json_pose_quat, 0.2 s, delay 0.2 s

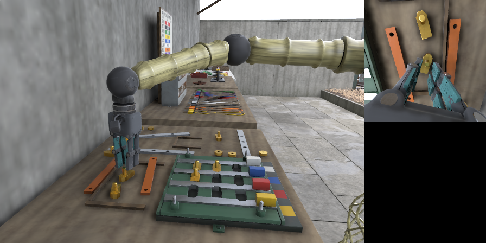R 972 -89 53, 0 0 -100, 84 -55 0, 24. Base. Camera 907 664 373, -13 -96 -26, -99 13 1
{"arm": {"position": [0.972, -0.089, 0.053], "rotation": [0.000, 0.880, 0.475, 0.000], "gripper": 0.024}, "base": [0.000, 0.000, 0.000]}

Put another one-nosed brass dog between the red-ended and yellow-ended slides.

{"arm": {"position": [0.973, -0.089, 0.035]}}
